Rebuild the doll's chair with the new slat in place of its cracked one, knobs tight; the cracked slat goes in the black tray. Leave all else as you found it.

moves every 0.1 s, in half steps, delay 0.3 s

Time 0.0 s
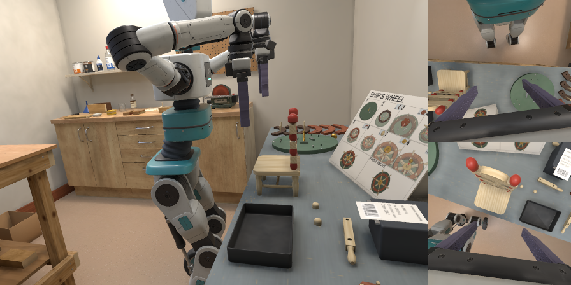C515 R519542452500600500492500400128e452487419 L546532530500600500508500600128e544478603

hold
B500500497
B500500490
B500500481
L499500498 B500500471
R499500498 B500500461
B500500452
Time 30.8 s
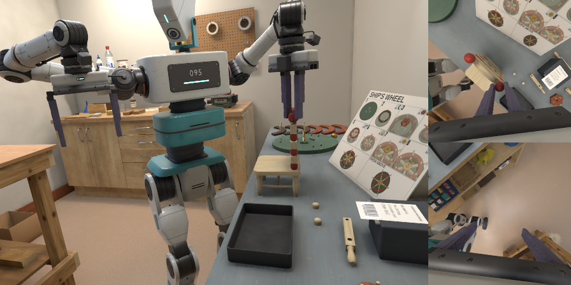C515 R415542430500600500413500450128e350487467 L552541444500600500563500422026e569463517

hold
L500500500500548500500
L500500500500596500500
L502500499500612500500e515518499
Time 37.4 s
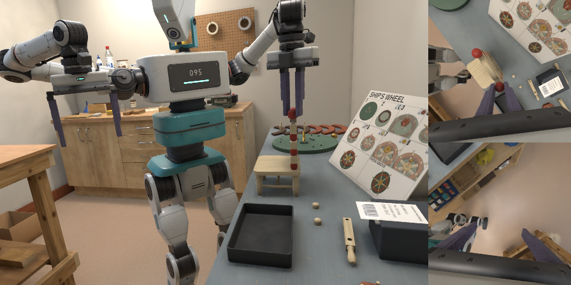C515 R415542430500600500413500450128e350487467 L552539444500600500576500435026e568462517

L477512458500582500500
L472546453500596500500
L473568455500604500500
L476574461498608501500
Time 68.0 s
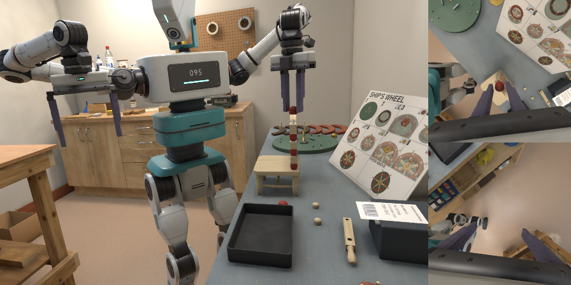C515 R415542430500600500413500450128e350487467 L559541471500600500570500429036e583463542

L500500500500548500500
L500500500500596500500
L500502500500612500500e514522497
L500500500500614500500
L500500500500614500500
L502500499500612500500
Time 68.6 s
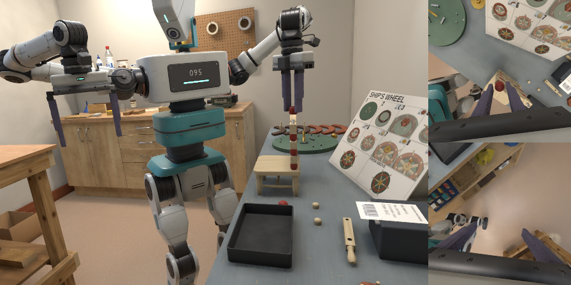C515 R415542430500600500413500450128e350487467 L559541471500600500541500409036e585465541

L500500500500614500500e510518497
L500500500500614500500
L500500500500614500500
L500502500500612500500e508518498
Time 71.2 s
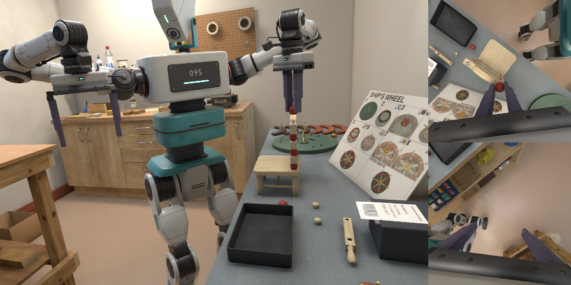C515 R415542430500600500413500450128e350487467 L559541471500600500452500588026e592480539

L498500501500386500500
L498500501500384500500e489476505
L500500500500384500500
L499500498500386500500
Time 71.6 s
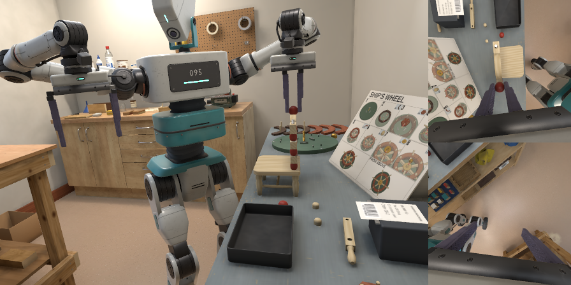C515 R415542430500600500413500450128e350487467 L559541471500600500400500509026e590476539

L499500498500386500500
L499500498500386500500e487476504
L499500498500386500500
L499500498500386500500
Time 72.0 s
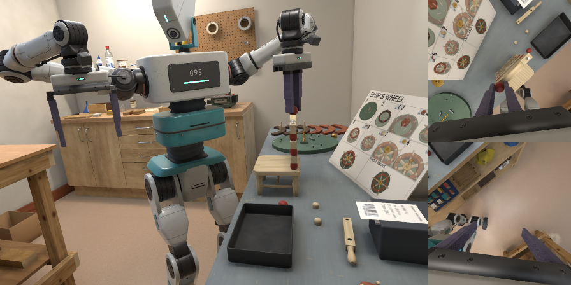C515 R415542430500600500413500450128e350487467 L559541471500600500429500430026e588472540

L499500498500386500500
L499500498500386500500e483472502
L500498500500392500500
L499494498500434500500
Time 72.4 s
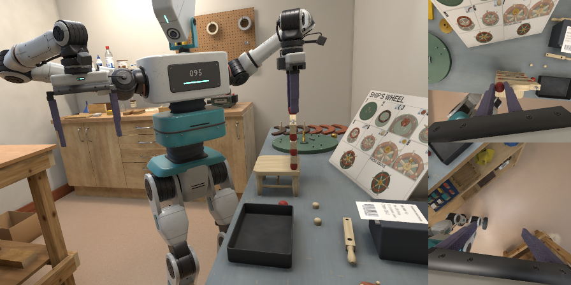C515 R415542430500600500413500450128e350487467 L559541471500600500507500400026e586467541

L499488498500478500500
L500490500500496500500
L500494500
hold
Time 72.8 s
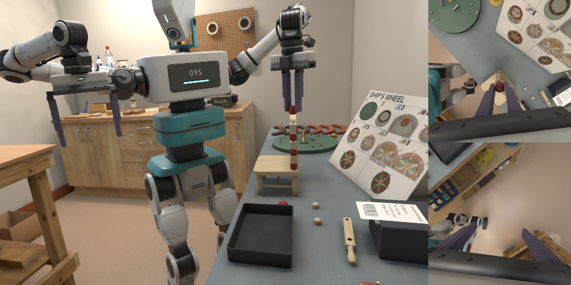C515 R415542430500600500413500450128e350487467 L559541471500600500571500430026e582462542

hold
hold
L503476501500508500500
L510454502500514500500
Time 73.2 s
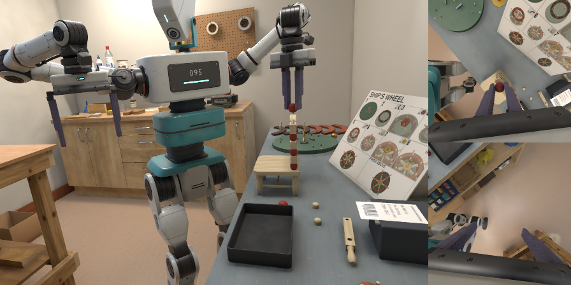C515 R415542430500600500413500450128e350487467 L559539471500600500572500431026e582462542

L525466505500518500500
L542494508500524500500
L561532510500536500500
L572564511500548500500
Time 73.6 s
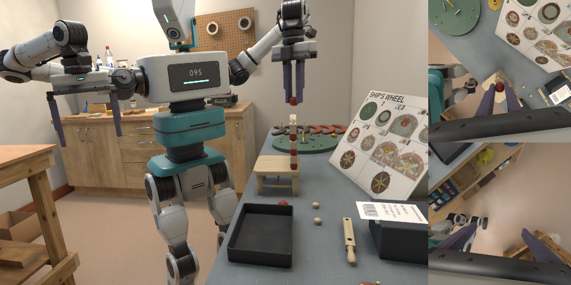C515 R415542430500600500413500450128e350487467 L560534471500600500568500427026e582461543

L571584512499556498500e539562516
L565592510499560498500e538568513
L558598509499562498500
L553602507499560498500
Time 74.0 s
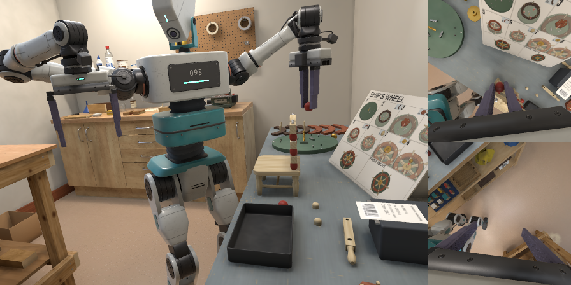C515 R415542430500600500413500450128e350487467 L574542473499600500542501409026e588468547

L545604509499556498500
L538606508500548500500e519560502
L529608504500534500500
L519608502497518499500
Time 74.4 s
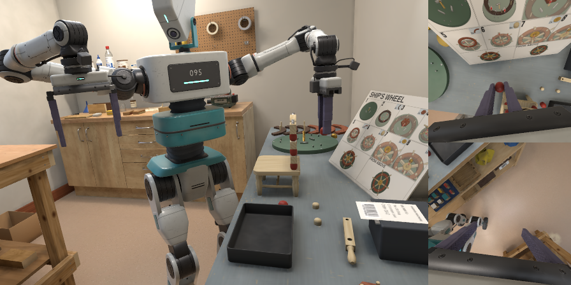C515 R415542430500600500413500450128e350487467 L587564475500600500497500400026e595482549

L510596502497508499500
L503578501
L499552498
L499530498500500500517
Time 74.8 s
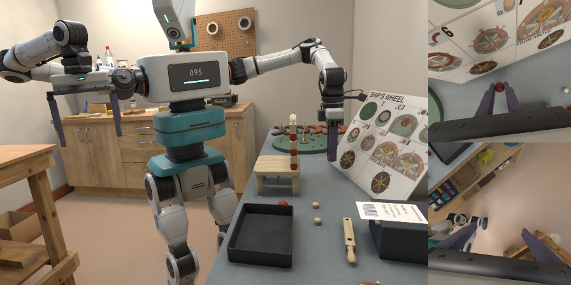C515 R415542430500600500413500450128e350487467 L592585476500600501476500403026e598494547

L500512500
hold
hold
hold
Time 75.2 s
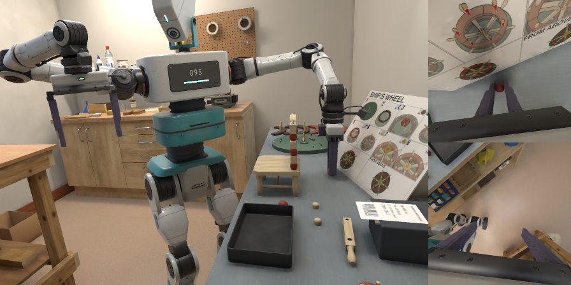C515 R415542430500600500413500450128e350487467 L592598476500600500475500403026e598499544

hold
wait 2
L500470500
L500436500
L496408497
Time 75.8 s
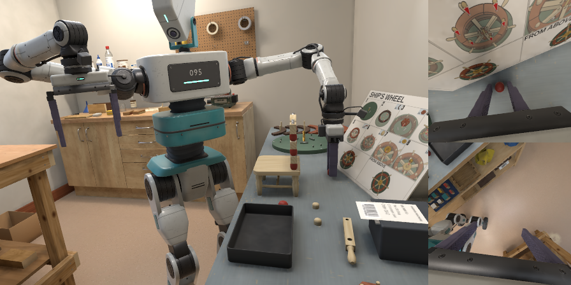C515 R415542430500600500413500450128e350487467 L592598476500600500475500403043e598499544

L491394496500504500500e494456514
L483388493500520500500
L474390488502542499497
L464394482502564499500
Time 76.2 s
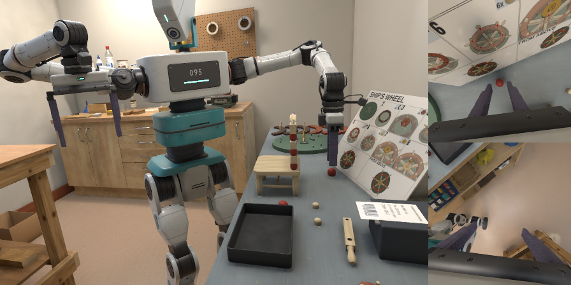C515 R415542430500600500413500450128e350487467 L592586476500600500475500403043e598495548

L458396478500580500500
L451400473500592500500
L443406470500598500500e479460462
L434414466503598501500e474462453
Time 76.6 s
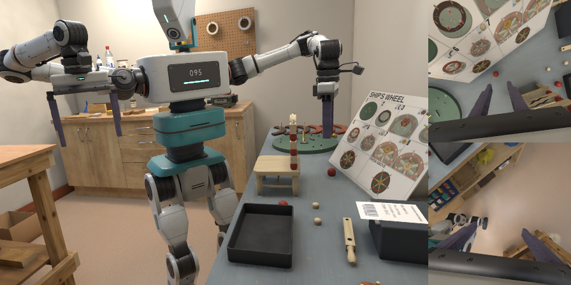C515 R415542430500600500413500450128e350487467 L587561474500600500447500415043e596486548

L428424462503594501500e471466447
L423442458500582500500e468472444
L424464460498566501500
L437500469500544500500
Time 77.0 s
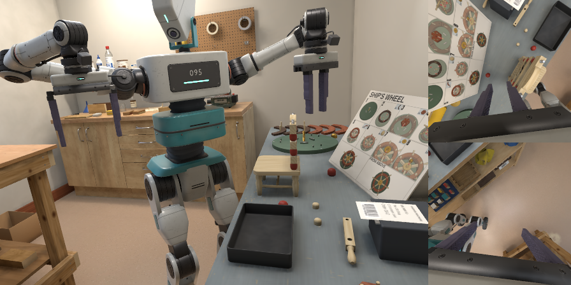C515 R415542430500600500413500450128e350487467 L574540467500600500404500471040e591478540

L458528478501524502500
L481534489
L494526496
L500514500
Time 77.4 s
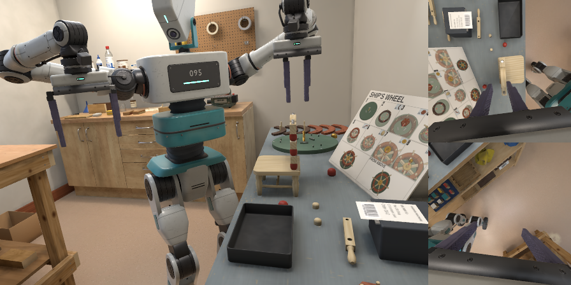C515 R415542430500600500413500450128e350487467 L558533459501600500402501521040e585474529

hold
hold
L500500500
L500504500
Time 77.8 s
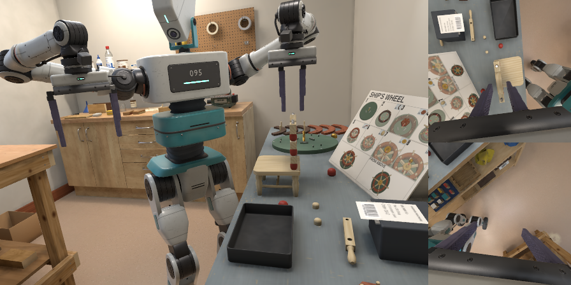C515 R415542430500600500413500450128e350487467 L555538458500600500403500525040e585476527

L500528500
L500554500
L500556500
L500544500
L500524500
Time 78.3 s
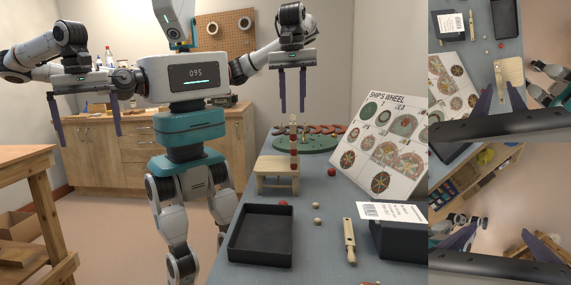C515 R415542430500600500413500450128e350487467 L555541458500600500403500525040e586477527

hold
L500500500
L500500500499502498460
hold
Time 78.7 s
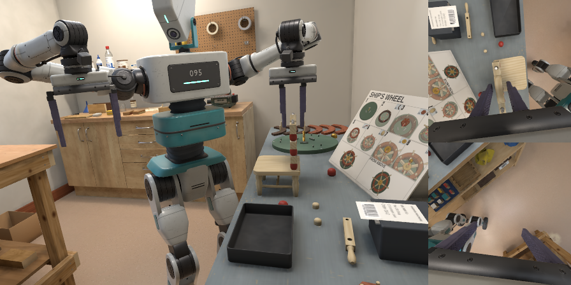C515 R415542430500600500413500450128e350487467 L556550458500600500403500525040e587481526

L498498501500500500500
hold
L500500500
hold
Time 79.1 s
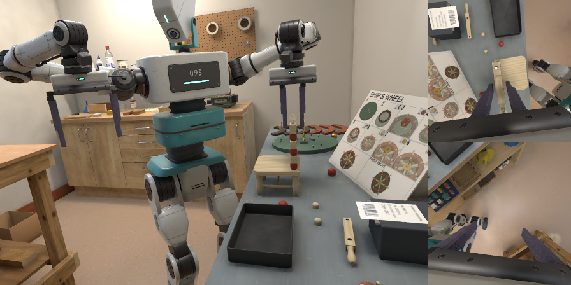C515 R415542430500600500413500450128e350487467 L556550458500600500403500525026e587481526

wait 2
L500482500
L500462500e493478504
L500442500
L501430502
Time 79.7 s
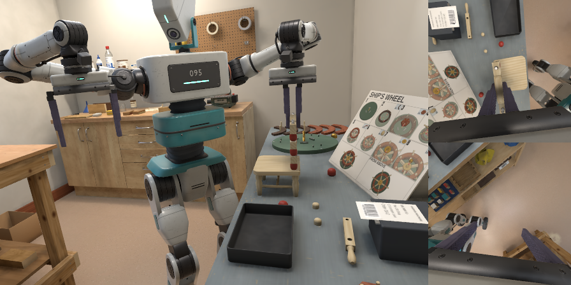C515 R415542430500600500413500450128e350487467 L556550458500600500403500525017e587481526

L509426513500498500500
L521432530500496500500
L539460552500492500500
L553496570502488499500
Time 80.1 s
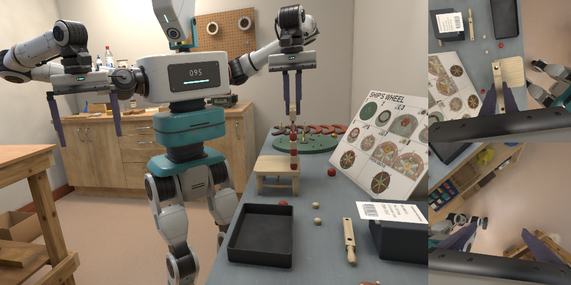C515 R415542430500600500413500450128e350487467 L556539458500600500403500525017e585476527

L560534575502484499500
L557562574501482502500e534536581
L548584565501480502500
L540594554500478500500
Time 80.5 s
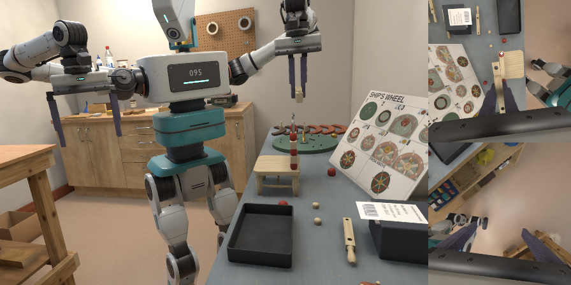C515 R415542430500600500413500450128e350487467 L564530468500600499402500519017e589475538

L533604544502480499500
L528608533502480499500
L520612526500482500500
L514614520500486500500e507534519
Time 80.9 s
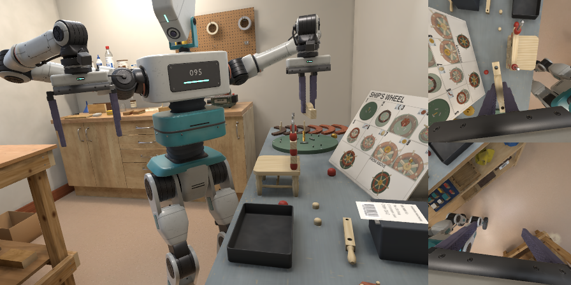C515 R415542430500600500413500450128e350487467 L575547483500600499400500504017e596485555

L511616513
L506612508
L502600504
L500582500497500499500
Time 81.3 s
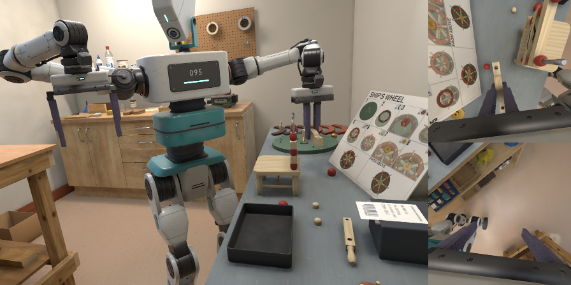C515 R415542430500600500413500450128e350487467 L580572489500600500400500491017e599494561

L500556500
L500532500498500501522
L500514500500500500500
hold
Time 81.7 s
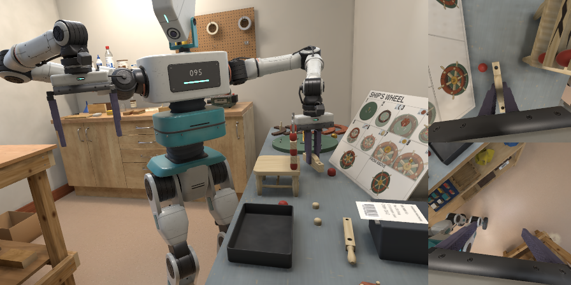C515 R415542430500600500413500450128e350487467 L580594490500600501400500490017e600502558

hold
hold
L500498500
hold
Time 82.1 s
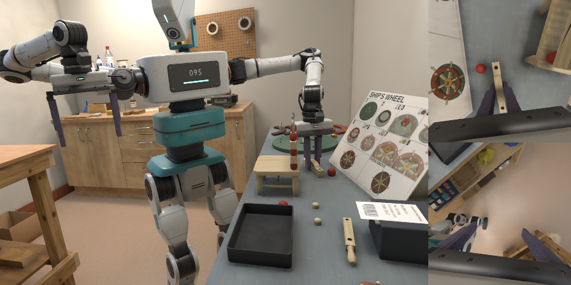C515 R415542430500600500413500450128e350487467 L580599490500600500400500490034e600503557

hold
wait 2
L500468500e499484507
L500434500e498470519
L498406496
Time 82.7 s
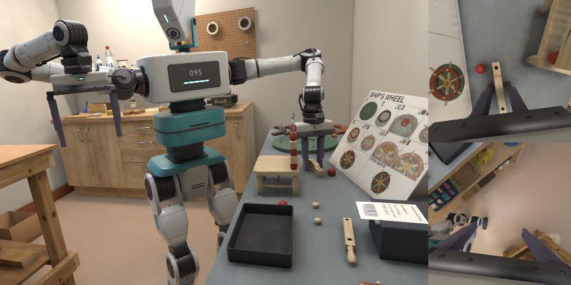C515 R415542430500600500413500450128e350487467 L581599490500600500400500490039e600503557

L497390495
L493382490500502500500
L489384483500504500500
L485386474502508499500e491452478
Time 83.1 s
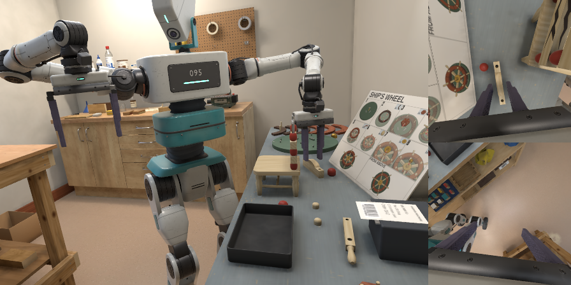C515 R415542430500600500413500450128e350487467 L581589490500600500400500490039e599498560

L481386467503512501500
L476390461503514501500
L472396453500514500500
L469400446500516500500
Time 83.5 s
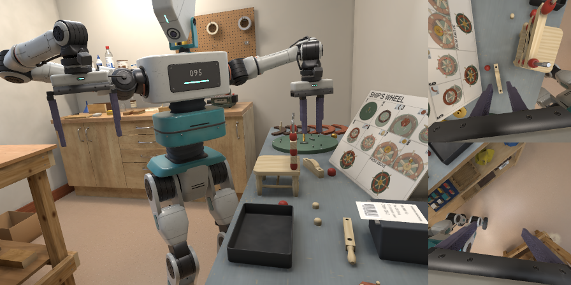C515 R415542430500600500413500450128e350487467 L578560486500600499400500494039e598490559

L463406440500518500500e467446434
L456416430500518500500
L453426423500516500500
L451448415500516500500
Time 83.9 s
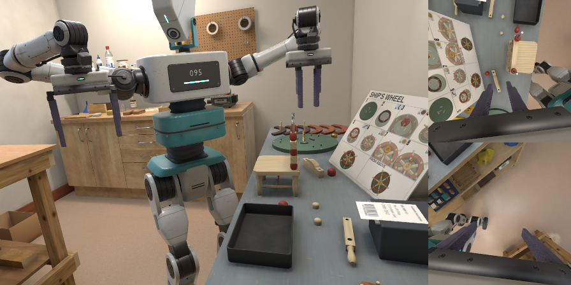C515 R415542430500600500413500450128e350487467 L572537476500600500400500505039e593480547

L449472411500514500500
L453512419499512498500
L461550435497508499500
L477576458498506501500
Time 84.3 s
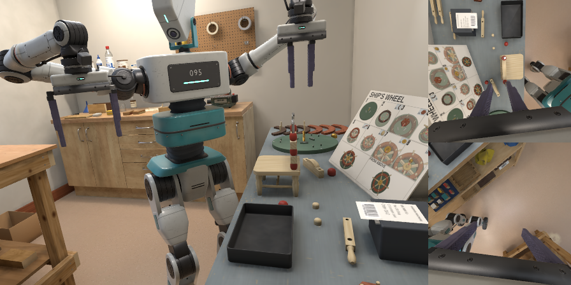C515 R415542430500600500413500450128e350487467 L562521460500600501402500518039e583470529

L488582477
L496562491e509520496
L498536496e506506504
L500514500e504502504
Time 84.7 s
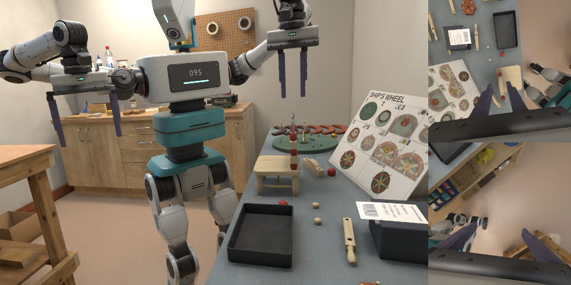C515 R415542430500600500413500450128e350487467 L553529446500600501403500525039e576473516

hold
hold
hold
hold
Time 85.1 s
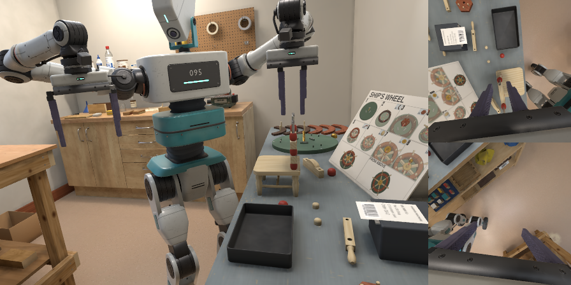C515 R415542430500600500413500450128e350487467 L552538444500600500403500525039e577476515

L500524500
L500550500
L502566499
L500570500
L500558500
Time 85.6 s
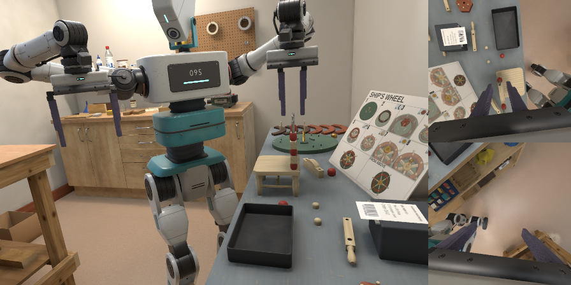C515 R415542430500600500413500450128e350487467 L552540444500600500403500525039e578477515

L500538500
L501518502
hold
L500500500
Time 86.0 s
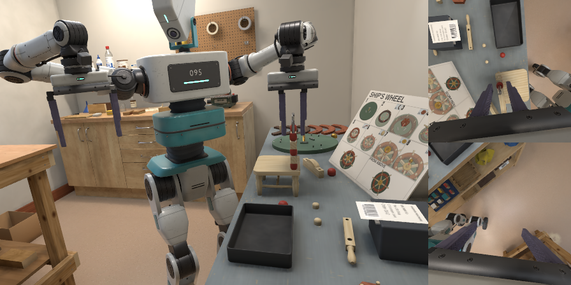C515 R415542430500600500413500450128e350487467 L552553444500600501403500525039e580483514

L500500500500500500461
hold
L500500500
hold
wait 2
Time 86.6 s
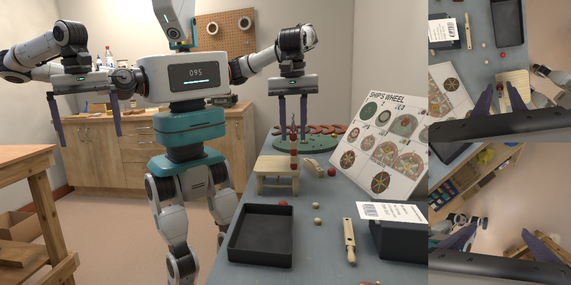C515 R415542430500600500413500450128e350487467 L552556444500600500403500525039e580484514

hold
hold
L500472500
L500442500
L500418500
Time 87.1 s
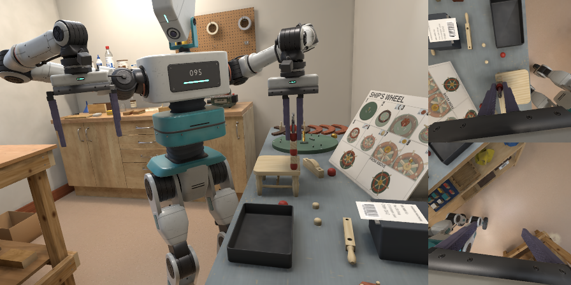C515 R415542430500600500413500450128e350487467 L552556444500600500403500525019e580484514

L502408499
L508422494
L520448486
L538496472
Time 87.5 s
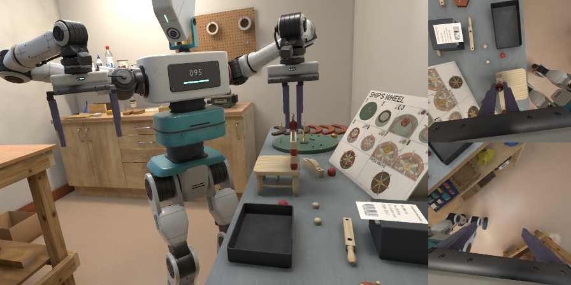C515 R415542430500600500413500450128e350487467 L552548444500600500403500525019e579480515

L555538462
L562572458e498536479
L560592459
L553602463
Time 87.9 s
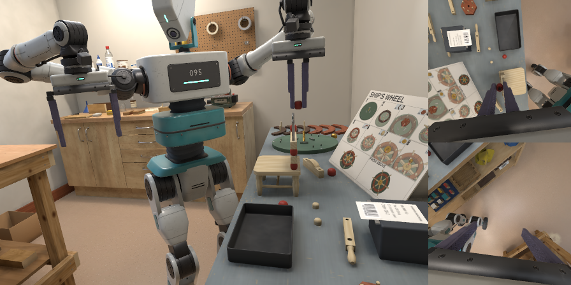C515 R415542430500600500413500450128e350487467 L555534442500600500403499525019e576477513

L548608467
L543612470
L536614473
L528618479
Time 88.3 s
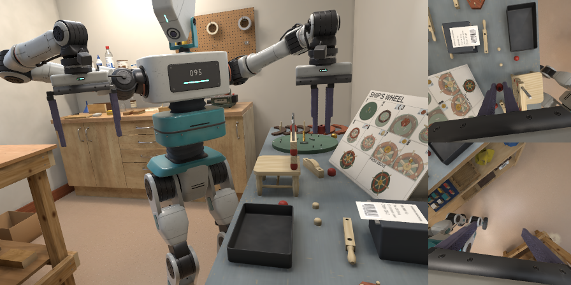C515 R415542430500600500413500450128e350487467 L569553432499600501403499525019e575487507

L520618486
L510606493
L504588496
L501560497
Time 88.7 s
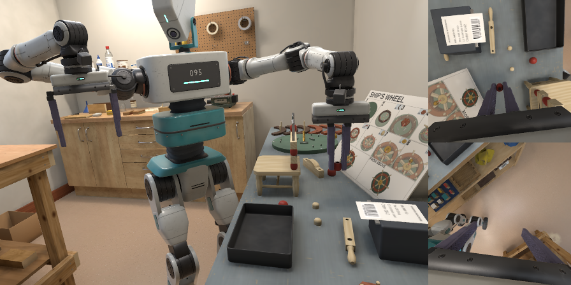C515 R415542430500600500413500450128e350487467 L576575427499600501403499525019e572502501

L500536500497500499520
L500516500
hold
hold
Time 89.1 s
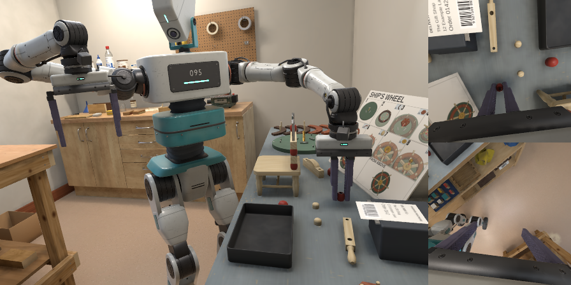C515 R415542430500600500413500450128e350487467 L579596426500600501403499525019e569513498

hold
hold
L500466500
L498430501
